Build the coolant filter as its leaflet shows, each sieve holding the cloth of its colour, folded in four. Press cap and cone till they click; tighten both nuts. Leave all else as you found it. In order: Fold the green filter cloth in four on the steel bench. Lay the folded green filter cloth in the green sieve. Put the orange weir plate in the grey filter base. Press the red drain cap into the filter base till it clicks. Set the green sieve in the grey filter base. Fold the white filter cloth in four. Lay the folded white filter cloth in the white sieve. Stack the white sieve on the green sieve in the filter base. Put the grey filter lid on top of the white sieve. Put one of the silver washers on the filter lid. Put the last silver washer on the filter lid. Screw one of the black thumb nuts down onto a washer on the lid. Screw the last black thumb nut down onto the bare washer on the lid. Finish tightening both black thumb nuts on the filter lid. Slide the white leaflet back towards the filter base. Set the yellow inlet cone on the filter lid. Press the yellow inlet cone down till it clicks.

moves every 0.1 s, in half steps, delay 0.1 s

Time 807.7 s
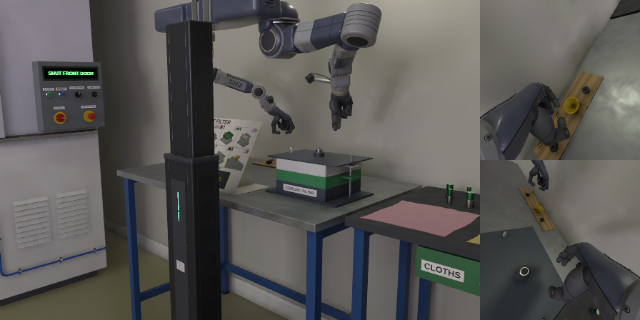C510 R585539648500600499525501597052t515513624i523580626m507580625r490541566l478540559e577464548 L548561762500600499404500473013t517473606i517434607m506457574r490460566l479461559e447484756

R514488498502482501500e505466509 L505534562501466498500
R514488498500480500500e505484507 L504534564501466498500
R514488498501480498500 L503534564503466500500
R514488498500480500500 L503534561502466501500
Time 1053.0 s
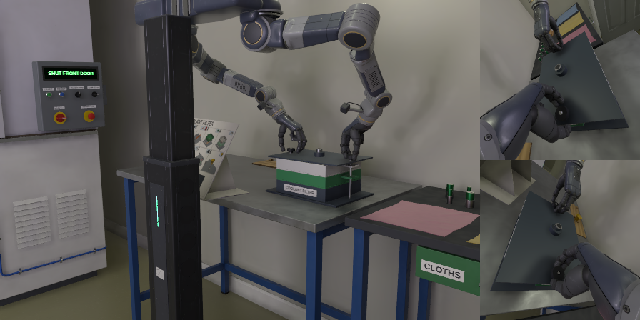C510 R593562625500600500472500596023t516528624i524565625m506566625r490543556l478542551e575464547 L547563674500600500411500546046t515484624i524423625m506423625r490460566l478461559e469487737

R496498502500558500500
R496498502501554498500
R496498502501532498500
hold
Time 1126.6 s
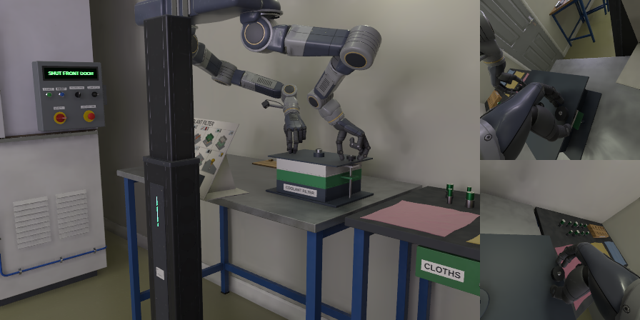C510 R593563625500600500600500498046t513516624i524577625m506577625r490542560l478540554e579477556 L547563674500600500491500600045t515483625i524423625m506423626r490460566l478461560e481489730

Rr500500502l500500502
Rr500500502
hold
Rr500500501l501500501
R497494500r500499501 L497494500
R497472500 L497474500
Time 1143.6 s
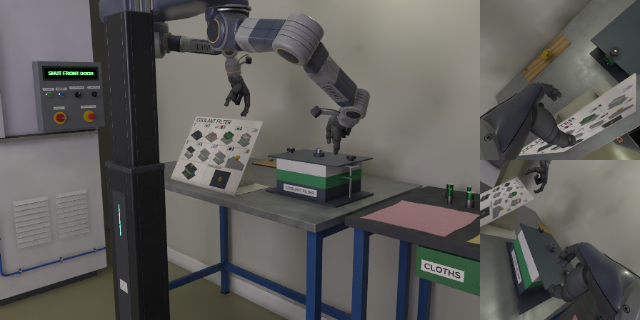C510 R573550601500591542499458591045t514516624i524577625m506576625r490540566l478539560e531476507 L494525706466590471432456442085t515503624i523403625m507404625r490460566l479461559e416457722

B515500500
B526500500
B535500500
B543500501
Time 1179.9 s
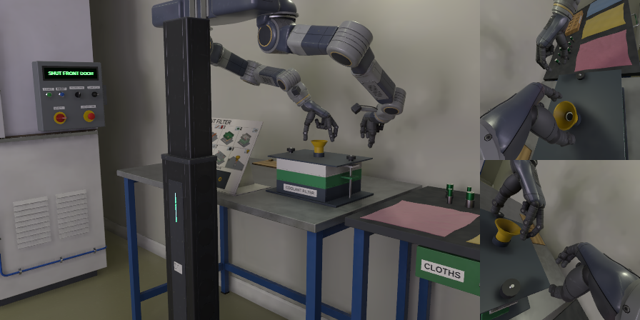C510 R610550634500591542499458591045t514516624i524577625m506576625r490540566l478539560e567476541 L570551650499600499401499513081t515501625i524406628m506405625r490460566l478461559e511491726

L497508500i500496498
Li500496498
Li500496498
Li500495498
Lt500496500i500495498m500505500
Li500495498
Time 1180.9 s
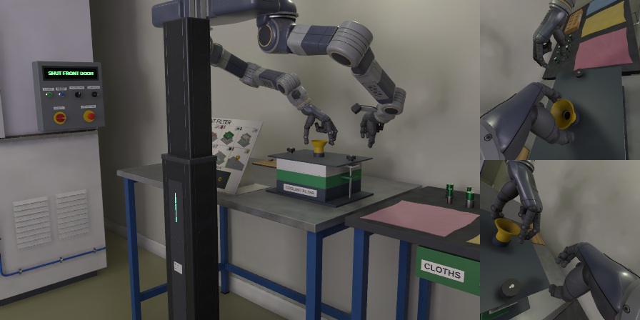C510 R610550634500591542499458591045t514516624i524577625m506576625r490540566l478539560e567476541 L570553650499600499401499513073t515497625i523405627m506412625r490460566l478461559e511492726

Lt500497500i501491498m501505500
Lt500497500m500505500
Lt500497500m500505500
Lt500497500m500505500
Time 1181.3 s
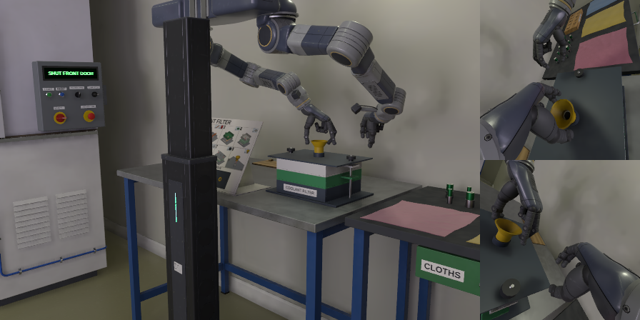C510 R610550634500591542499458591045t514516624i524577625m506576625r490540566l478539560e567476541 L570553650499600499401499513071t515493625i524397625m506418625r490460566l478461559e511492726

Lt500497500m500501500
Lt500497500m500499500
Lt500497500
Lt500497500
Lt500497500
hold
Lt500502500
Lt500496499i499504501m500504499
Lt500487498i499508502m500507498r500500497l501500497
Lt501480497i499511503m500510498
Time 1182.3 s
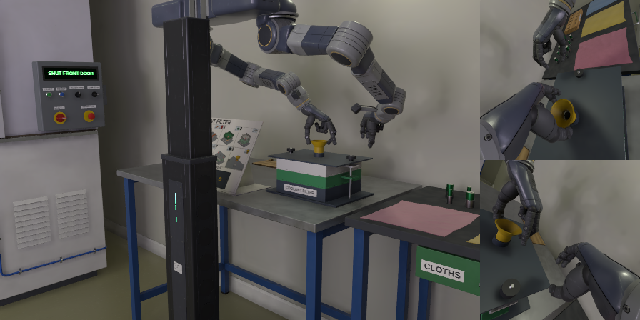C510 R610550634500591542499458591045t514516624i524577625m506576625r490540566l478539560e568476541 L570553650499600499401499513064t515488624i524399626m506419625r490460565l478461559e511492726

Lr500500497
Lt501482497i500507500m500512498r500500497l501499498
Li500504500l501499498
Lt500484498r500500497l501499498
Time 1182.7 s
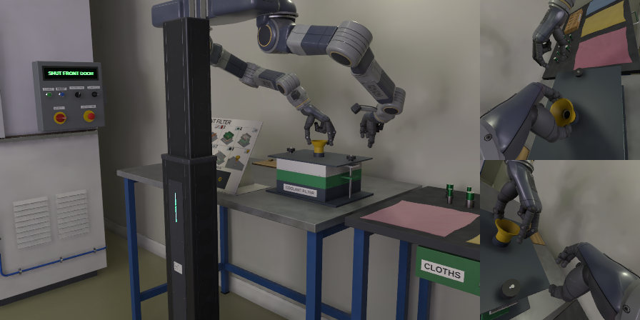C510 R609550634500591542499458591045t514516624i524577625m506576625r490540566l478539560e568476541 L569553650499600499401499513055t516484624i523409628m507419625r490460562l479461556e511492726

Lr500499497l500500498
Ll500500498
L500494500r500499497l500500498
hold
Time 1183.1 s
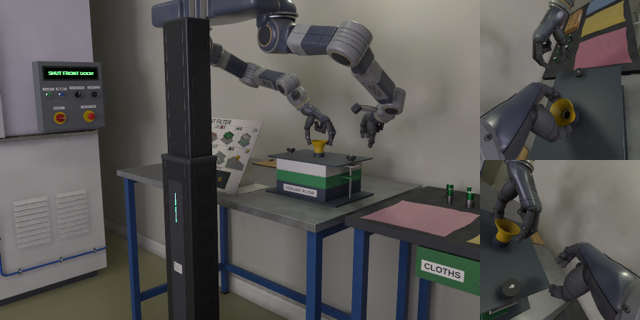C510 R609550634500591542499458591045t514516624i524577625m506576625r490540566l478539560e568476541 L569553650499600499401499513054t515484624i523410628m507419625r490459558l479460553e511492726

hold
Lt500490499m500507499
L500498500t500498500m500501500r500500501
Lt500501500i500499500m500499500l500500501
Lt500502500i500497500m500497500
Lt500503500i500496500m500496500
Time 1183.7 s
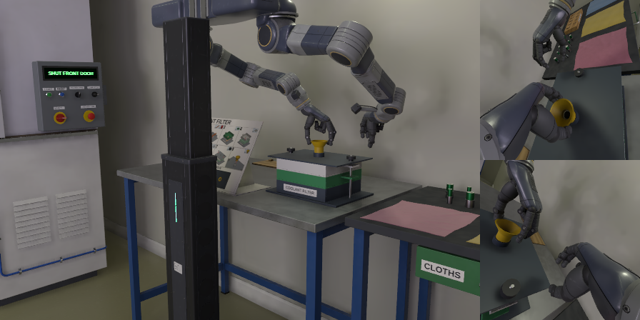C510 R609550634500591542499458591045t514516624i524577625m506576625r490540566l478539560e568476541 L570553650499600499401499513058t516486624i523410628m507418625r490459558l479460553e511492726

Lt500508500i500494499m500491500r500500501l500500501
Lt500522499i500492498m500483500r500500503l500500503
Lt500521499i500492498m500485500r500500504
Lt500513499i501490497r500500504l500500503
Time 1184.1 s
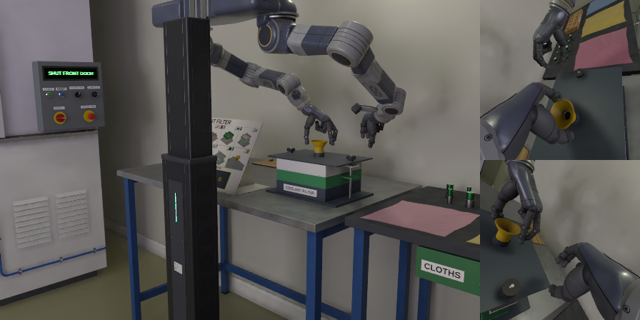C510 R610550634500591542499458591045t514516624i524577625m506576625r490540566l478539560e568476541 L570553650499600499401499513081t515501625i523404627m507405626r490459560l478460555e511492726

Lt500502500r499499503
Lr500500502l500500502
Li500496499r500500502
Li500497499
Rt501498500i500503500m500503500 L497498500t500503500i500497499m500497500l501500501
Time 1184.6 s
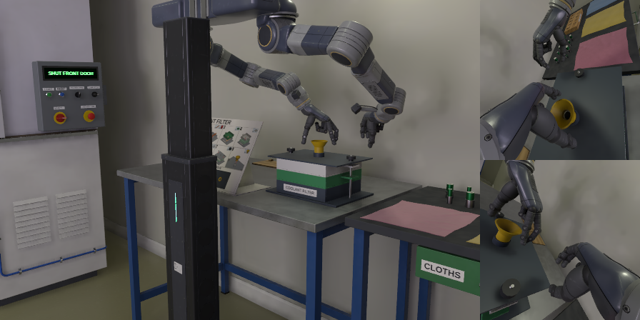C510 R610550634500591542499458591045t514516624i524577625m506576625r490540566l478539560e568476541 L570553650499600499401499513094t515508624i524398625m507399625r490459564l478460558e511492726

R498490499t501490500i500511500m500511500 L497484500t500505499m500494500r500501501
R501480496t500481500i500519500m500519500 L497468500i500499500e509478502
R503476492t500475499i500524499m500525500 L496458499r500501501l500501501
R503476492t500480498i499519498m500520500 L497456498
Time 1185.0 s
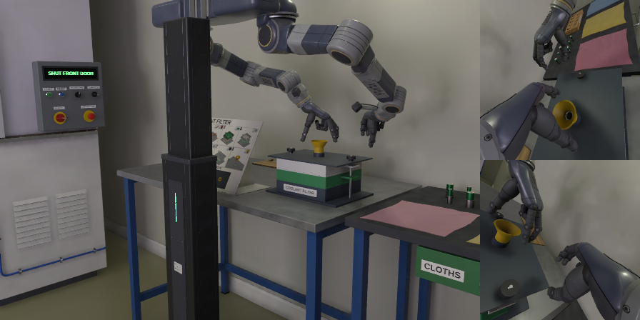C510 R610548634500591542498458591064t515508625i524587626m506587625r490540566l478539560e567475540 L570550650499600499401499512096t515512623i524395624m507394626r490459565l479460559e511490726

R502476494 L497458500
R503476492 L496458502
R507470488497502500500i500501500 L486456524500494500500
R510462480496506499500 L472454555501486498500e473476537
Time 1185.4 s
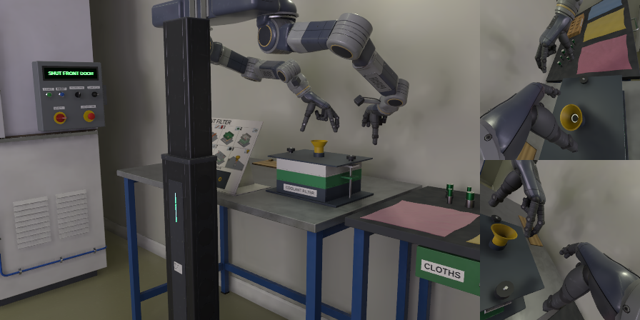C510 R611543632500591542499458591096t515488623i523606624m506606625r490540566l478539560e567471540 L570540650499600499401499513096t515512623i524396625m507393625r490460566l478461559e512485727

R511458476496506499500 L464454571501484498500e460470550
R511456476494506501500 L463454573500484500500
R513456474494508501500 L464454571502482501500
R513458474494508501500 L466456570502482501500
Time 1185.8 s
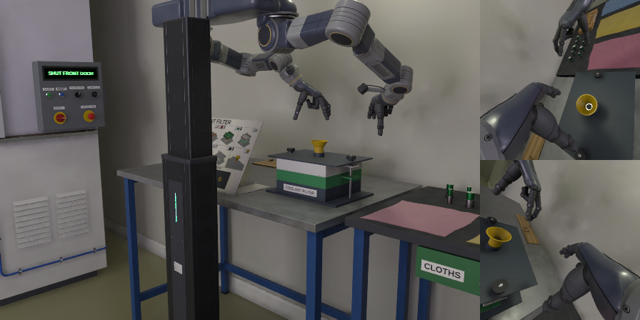C510 R615534627501592539503461592096t515488623i523606624m506606625r490540566l478539560e565463538 L564530664500600499400500501096t515512623i524396625m507393625r490460566l478461559e504480737

R513460474494506501500 L467456571502484501500e449476539
R514460476496506499500 L467456568502484501500e448472538
R508472483496504499500 L476470547501490498500e461482523
R499488494 L489488517500496500500e487490510
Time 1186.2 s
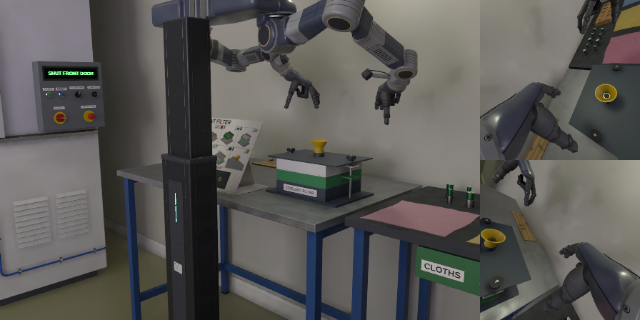C510 R619525621503594535508465593096t515488623i523606624m506606625r490540566l478539560e562452537 L556520681500600500401500487096t515512623i524396625m507393625r490460566l478461559e491475747

R497498500500500500500 L496498502e503494500
Le502502497
hold
hold
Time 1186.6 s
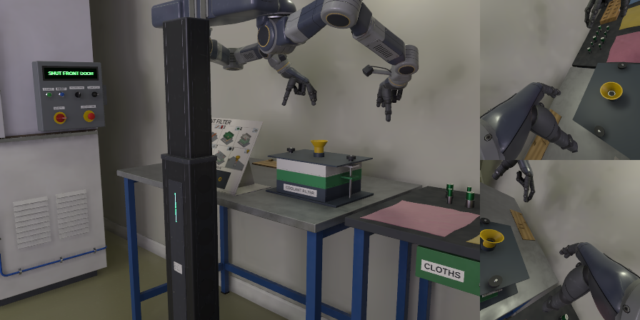C510 R619524620503594534508466594096t515488623i523606624m506606625r490540566l478539560e562452537 L556519681500600500401500486096t515512623i524396625m507393625r490460566l478461559e491474747

hold
hold
hold
hold
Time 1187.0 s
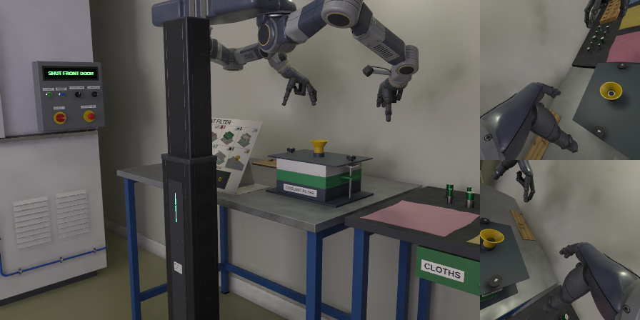C510 R619524620503594534508466594096t515488623i523606624m506606625r490540566l478539560e562452537 L555519681500600500401500486096t515512623i524396625m507393625r490460566l478461559e491475747

R497498500
hold
hold
hold
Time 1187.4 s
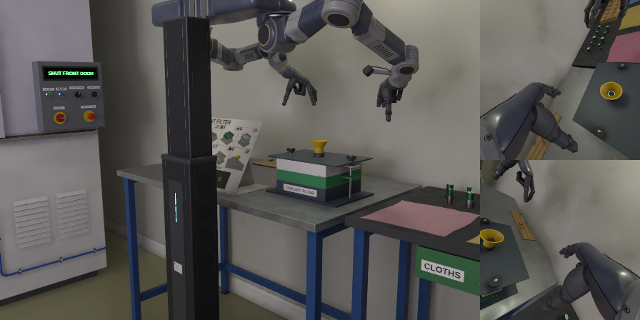C510 R619524620503594534508466594096t515488623i523606624m506606625r490540566l478539560e562452537 L556519681500600500401500486096t515512623i524396625m507393625r490460566l478461559e491475747

hold
hold
hold
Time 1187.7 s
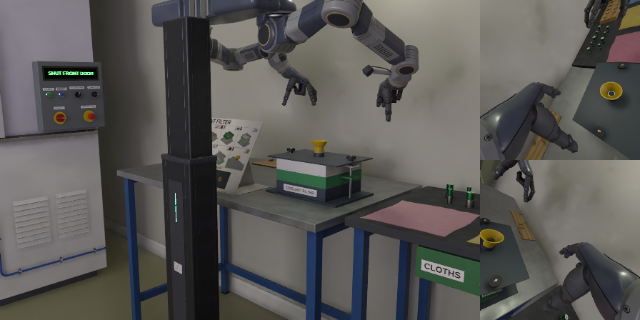C510 R619524620503594534508466594096t515488623i523606624m506606625r490540566l478539560e562452537 L556519681500600500401500486096t515512623i524396625m507393625r490460566l478461559e491475747

hold
hold
hold
hold
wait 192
done
